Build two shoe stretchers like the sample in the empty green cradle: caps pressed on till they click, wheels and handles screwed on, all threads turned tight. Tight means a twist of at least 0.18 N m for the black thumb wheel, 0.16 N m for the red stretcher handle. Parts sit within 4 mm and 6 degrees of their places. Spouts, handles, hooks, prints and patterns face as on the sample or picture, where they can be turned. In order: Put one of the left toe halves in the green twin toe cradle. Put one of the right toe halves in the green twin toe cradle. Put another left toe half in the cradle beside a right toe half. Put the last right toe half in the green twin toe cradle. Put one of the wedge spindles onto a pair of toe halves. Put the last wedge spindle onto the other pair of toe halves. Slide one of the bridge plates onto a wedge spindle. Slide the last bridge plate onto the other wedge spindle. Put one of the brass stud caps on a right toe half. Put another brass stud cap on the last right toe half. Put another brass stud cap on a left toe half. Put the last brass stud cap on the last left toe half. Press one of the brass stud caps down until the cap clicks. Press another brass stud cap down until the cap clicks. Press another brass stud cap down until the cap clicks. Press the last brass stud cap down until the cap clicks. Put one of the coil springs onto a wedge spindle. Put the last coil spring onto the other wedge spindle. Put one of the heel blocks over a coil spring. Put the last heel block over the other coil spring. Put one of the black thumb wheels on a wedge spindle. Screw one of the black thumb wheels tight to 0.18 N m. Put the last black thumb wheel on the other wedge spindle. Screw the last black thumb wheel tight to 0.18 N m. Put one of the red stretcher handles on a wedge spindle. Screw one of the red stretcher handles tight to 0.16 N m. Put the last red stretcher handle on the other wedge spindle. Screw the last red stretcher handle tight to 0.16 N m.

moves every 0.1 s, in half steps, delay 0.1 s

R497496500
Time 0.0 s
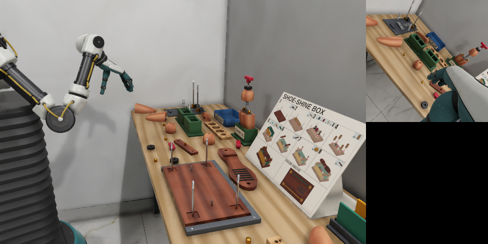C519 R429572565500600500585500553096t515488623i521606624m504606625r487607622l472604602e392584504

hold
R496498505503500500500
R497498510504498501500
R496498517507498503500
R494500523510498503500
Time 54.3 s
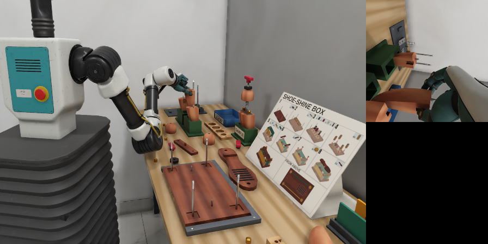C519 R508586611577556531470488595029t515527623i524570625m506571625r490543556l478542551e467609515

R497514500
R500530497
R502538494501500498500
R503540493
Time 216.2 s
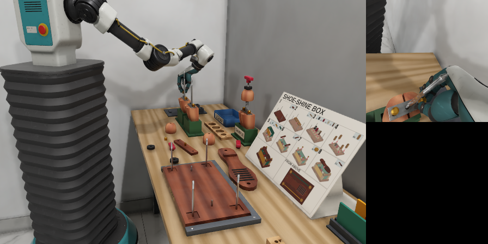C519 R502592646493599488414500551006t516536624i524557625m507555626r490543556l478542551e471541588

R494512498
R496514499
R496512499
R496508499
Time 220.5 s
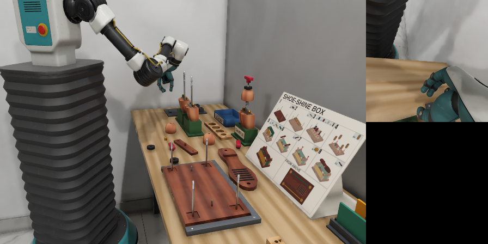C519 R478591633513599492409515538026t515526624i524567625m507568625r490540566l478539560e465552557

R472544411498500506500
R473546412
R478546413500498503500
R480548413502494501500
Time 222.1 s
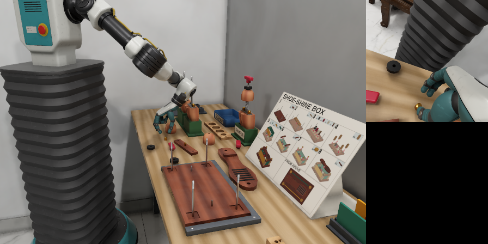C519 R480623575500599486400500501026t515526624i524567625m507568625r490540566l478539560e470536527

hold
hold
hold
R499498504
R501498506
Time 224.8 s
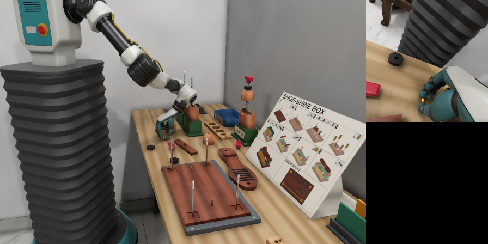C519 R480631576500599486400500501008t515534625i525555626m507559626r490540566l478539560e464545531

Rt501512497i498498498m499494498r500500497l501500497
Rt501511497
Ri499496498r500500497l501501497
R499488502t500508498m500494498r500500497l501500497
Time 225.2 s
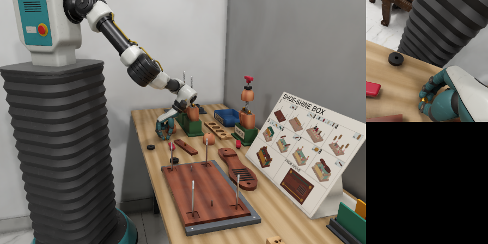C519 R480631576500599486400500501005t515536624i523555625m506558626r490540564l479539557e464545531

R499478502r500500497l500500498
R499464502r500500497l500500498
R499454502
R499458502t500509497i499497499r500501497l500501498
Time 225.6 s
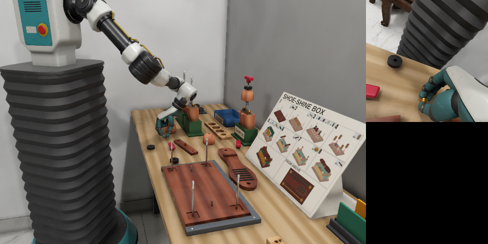C519 R480626576500599486400500501005t515536625i524555625m506558626r490540560l479539554e468538528

R497472500
R497484500
Rm500494497r500501498l500501499
Rt499509497l500501499
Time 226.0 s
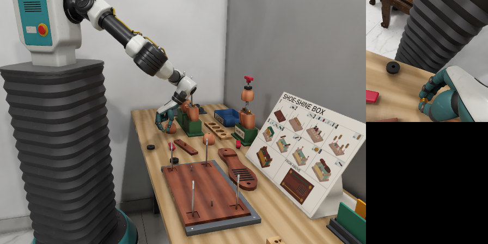C519 R480621576500599486400500501005t515536625i524555625m506558626r490541558l479540553e471534527

Rt499510497l500501499
R498498503501502498500r499501499
R494498508504506498500m500493497
R488496518508510496500i499496499
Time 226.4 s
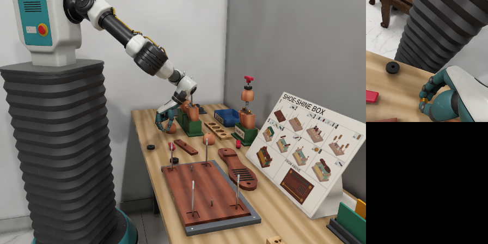C519 R480621576500599487400501502005t514536624i524555625m506558626r490542556l478542551e471533526

R477494535515520494500t500511497
R466492552522528492500r500501500
R456480567521526493500t500512496m499492496
R449466580515518497500
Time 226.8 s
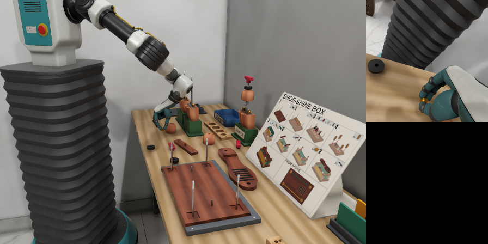C519 R475620585504600498402504518005t514536625i523555625m507558626r490543556l478542551e473527523

R451452587504504501500
R458442587493494505500
R471434587489494507500
R484430587488500508500
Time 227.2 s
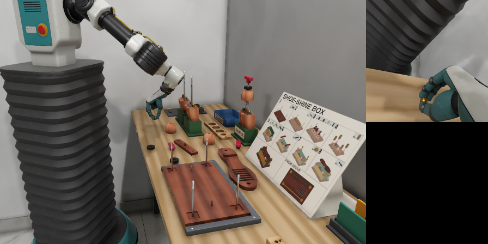C519 R465610603502600499402502520005t514536624i523555625m506558626r490543556l478542551e469540531

R508432583492506507500
R532436572495512506500
R564448548499516504500
R588460524500516503500
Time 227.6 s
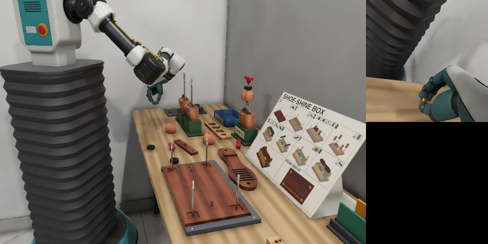C519 R469596619497600494403498526005t514536624i523555625m506558626r490543556l478542551e471544545

R601476499500508500500
R602486482498500499500
R599492472496496499500
R597492468494496498500
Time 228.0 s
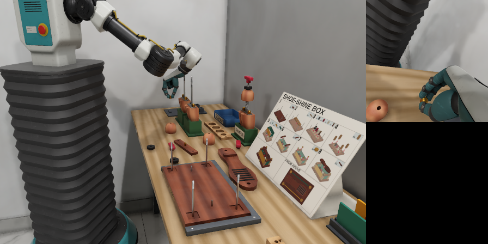C519 R490592618496600494405498530005t514536624i523555625m506558626r490543556l478542551e478537550

R586494469496494499500
R571496475497494498500
R547498483497496498500
R527496488
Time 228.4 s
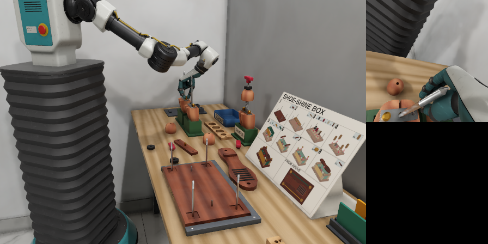C519 R508591612496600491404499527005t514536624i523555625m506558626r490543556l478542551e480536558

R509496495
Rt499512496i500497499
R497498500
hold
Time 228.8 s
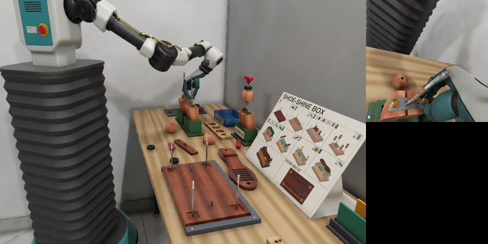C519 R511591611497599490404500527005t514536624i524555625m506558626r490543556l478542551e480536559

hold
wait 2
R497496498
R495496496
hold
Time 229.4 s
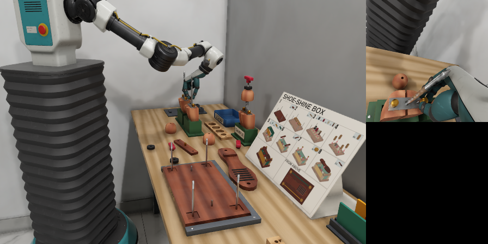C519 R511591611497599490404500527005t514537624i524555625m506558626r490543556l478542551e480535559

hold
hold
R494502501497500500500
R494508501
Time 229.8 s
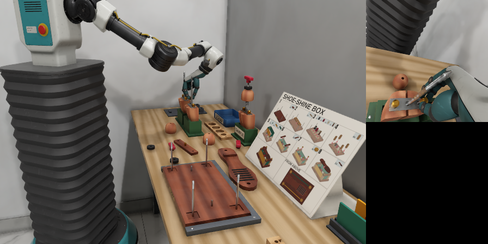C519 R511592611497599489404500527005t514537624i524555625m506558626r490543556l478542551e480536559

R494514501497500500500
R496514502
R496512502
R497508500
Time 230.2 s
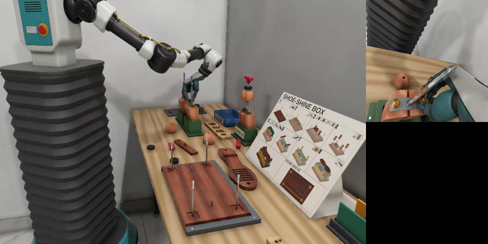C519 R510595611496599488404500526005t514536624i524555625m506558626r490543556l478542551e478538562

R498502499500500500500
hold
hold
R496496499t500506498i499499499m500495498
Rt501500500i500499500m500499500
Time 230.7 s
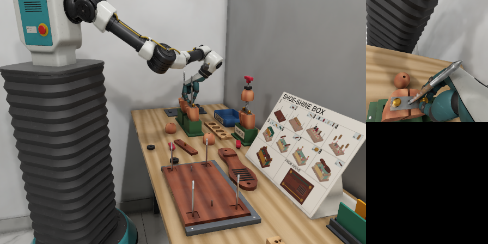C519 R510596611496599488404500526005t514536624i524555625m506558626r490543556l478542551e478538562

Rt500498500i500502500m500502500
Rt500496500i500504500m500504500
Rt500492499i500511500m500508499r500499502l500499501
Rr500500504l500498504
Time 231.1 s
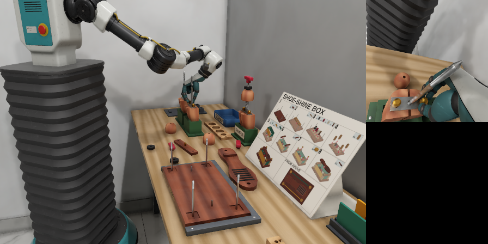C519 R510596611496599488404500526015t514532624i524559625m506563626r490543557l478541551e478538562

Rt501496500i500506500m500503500r500499504l500499503
Rt501500500l501499506
R497492500r500497504
R497482500r500498504l501499504
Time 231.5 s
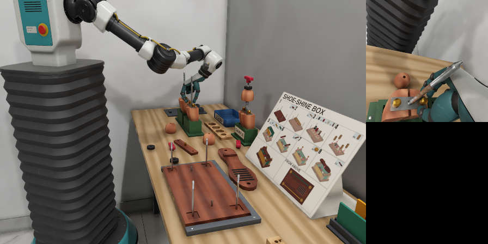C519 R510596611496599488404500526023t515528624i524565625m506566626r490542561l478540557e478538562

R495470506
R492456519r500500502
R486438524502502501500r500500502
R479420519504506501500
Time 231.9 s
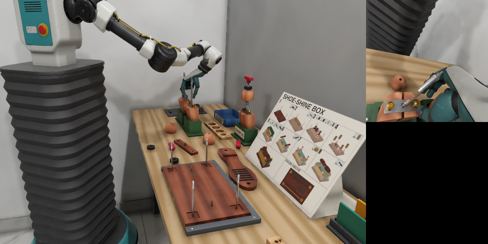C519 R509587615496599488404499527022t515528624i524565625m506566626r490540565l479539559e480536561

R460432512506506499500
R433466510
R426506512500498500500
R442536515497496500500
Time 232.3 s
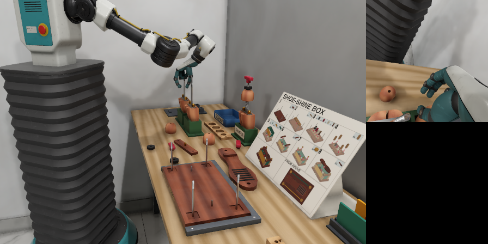C519 R499579617497600491404500529022t515528624i524565625m506566626r490540566l479539559e483530553

R465542515496496502500
R480532512496498502500
R489516507
R494504501
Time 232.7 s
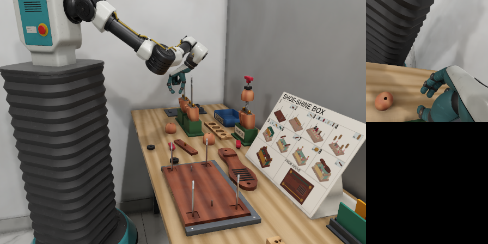C519 R493587620496599488404499527022t515528624i524565625m506566626r490540566l479539559e478538555

hold
hold
hold
Rt504501501i500504501
Rt528514497i502524501m501512503r500500505l500500501
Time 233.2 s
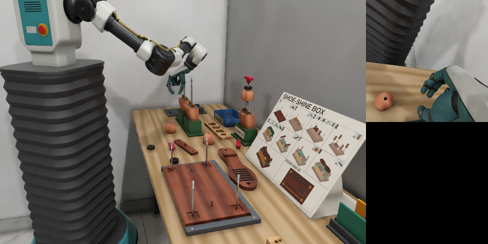C519 R492587619496599488404500527022t515529624i524566625m506566626r490540566l479539559e477539555

Rt546533485i503552492m500545502r498509535l500500514
Rt545549468i502561480m499564493r494551554l492522540
Rt519556458i501550472m498567476r492595530l483564537
Rt495546464i500527479m498540478r494588500l478580509
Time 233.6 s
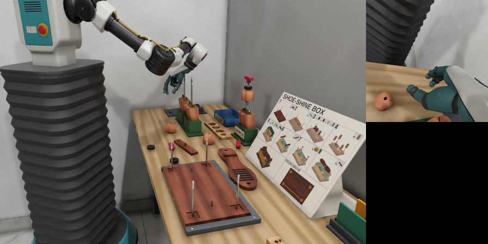C519 R492587619496599488404500527040t567567603i527624614m506621625r485567616l476548591e477539555

Rt491525479i500512489m499518486r499549482l487559486
Rt494507495i500502498m499503497r501514490l498519489
Rt497496506i501492508m500475516r501494504l501504496
Rt492488514i502483515m500420514r503446517l503479513
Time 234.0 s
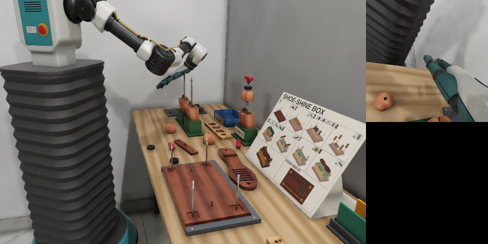C519 R492587619496599488404500527029t561601576i527642599m504648608r483638604l459618590e477539555

Rt483483516i502479516m501397474r506406490l512437507
Rt477483512i501477514m501425440r507415450l517422475
Rt481488506r503456443l513446452
Rt489495502i500492504l507483462
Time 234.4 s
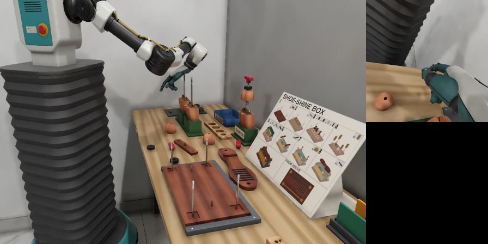C519 R492587619496599488404500527000t539583594i529616618m505540577r489538581l473542583e477539555

Rt497497501i500496502m500500494l503499486
Rm500501497r500501495l501501495
R500494497t500498500r500502496l501501496
R503490493r500500498l501500498
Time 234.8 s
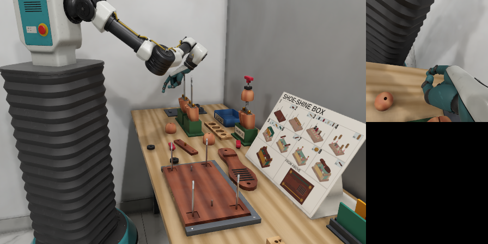C519 R492587619496599488404499527000t533579595i529610621m505540564r490537561l478537556e477539555

R512478484498502499500r500501499l500500499
R523464478497506498500
R541454481499510494500r500501499
R557446492502514491500
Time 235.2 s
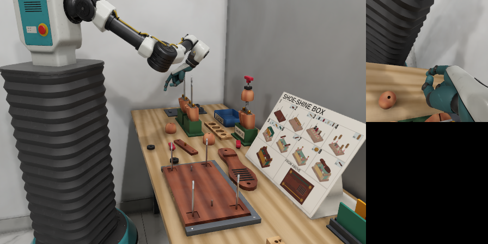C519 R497582616497599487405501530000t533578595i529610621m505541564r490538559l478537555e482531551

R571466501506518489500
R579506504510522490500
R578538498512522492500
R571552485512520492500
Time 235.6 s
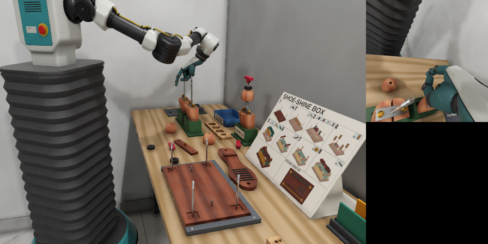C519 R513579616502600493410505543000t533578595i529610621m505541563r490538559l478537554e484528553

R558548469507514491500
R538538456
R521522458498502496500
R508510471498500496500
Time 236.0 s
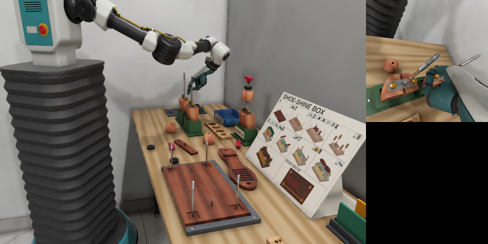C519 R525589609506600496414507551000t533578595i529610621m505541563r490538559l478537554e484527551

R501504483
hold
hold
R497496500
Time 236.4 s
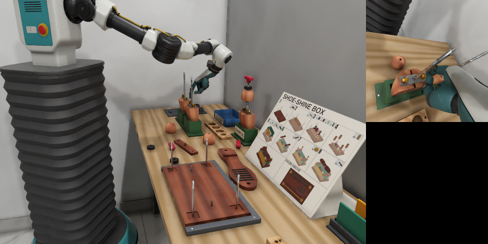C519 R526590606507600496414509551000t533578595i529610621m505541563r490538559l478537554e484527550

hold
R496500499
R493508499497500500500
R493516499
R494518501
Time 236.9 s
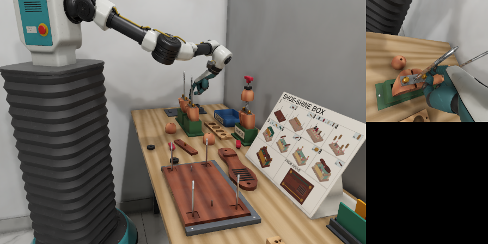C519 R525593606507600495414509550000t533578595i529610621m505541563r490538559l478537554e483528551

R497518500
R497518500
R497522500
R497528500
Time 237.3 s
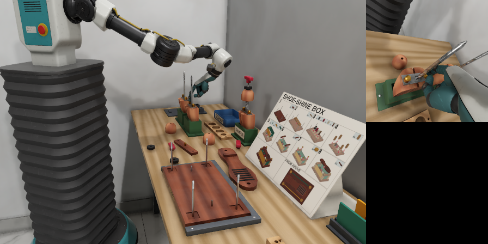C519 R525595606506600495414507550000t533578595i530612620m505541563r490538559l478537554e483530554

R496528502i499497502
hold
hold
R496516502i499495502
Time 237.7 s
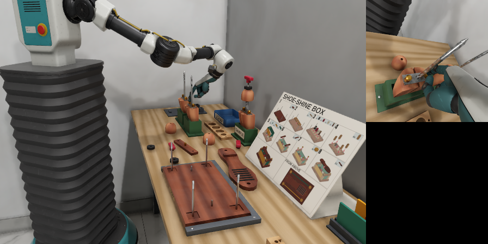C519 R525595606503600497414504551000t533578595i529613620m505541563r490538559l478537554e483531555

R496508502
R496490502i499495502
R496474502i499495502
R496470502
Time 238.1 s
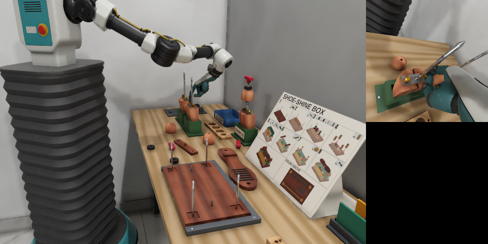C519 R525594606505600495414506550000t533578595i529609622m505541563r490538559l478537554e483530554

R497474500i500501500
R497484500i500503499
hold
hold
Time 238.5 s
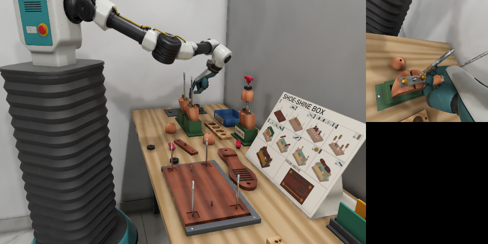C519 R525590606507600495414509550000t533578595i528610622m505541563r490538559l478537554e484527550

hold
R498492509498504496500
R499484520496508492500
R499474540490516484500
R501468560485524478500
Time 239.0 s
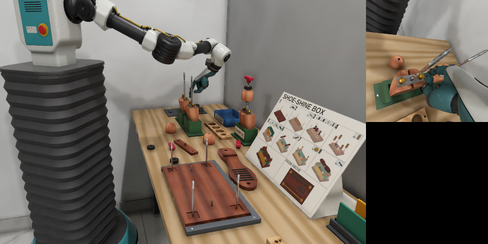C519 R526588609511599492417514554000t533578595i528610622m505541563r490538559l478537554e484528551

R509460579481534472500
R517456591481544469500
R527456591484556472500
R533458580486562479500
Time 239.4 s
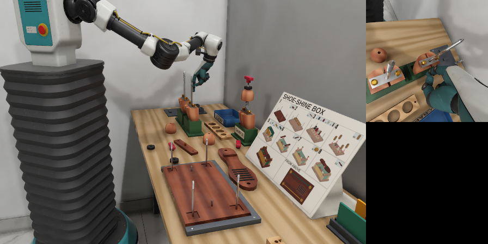C519 R529581623524594477435534568000t533578595i528610621m505541563r490538559l478537554e480535563

R535462569493564487500
R531462558501566493500
R520456549507566495500
R504446549512564497500
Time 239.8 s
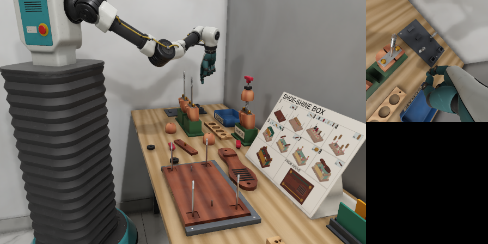C519 R536572640516590460483542589000t533578595i528610621m505541563r490538559l478537554e476533589

R479434552518558494500
R458426556522550489500
R441426555524542486500
R434428550525536484500
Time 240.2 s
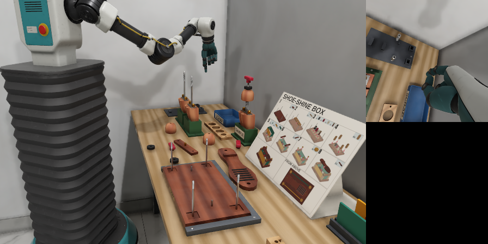C519 R531559652506595469522529593000t533578595i528610621m505541563r490538559l478537554e473536590

R427432547527530483500
R423434541525526482500
R416438538526524480500
R408444532530526478500
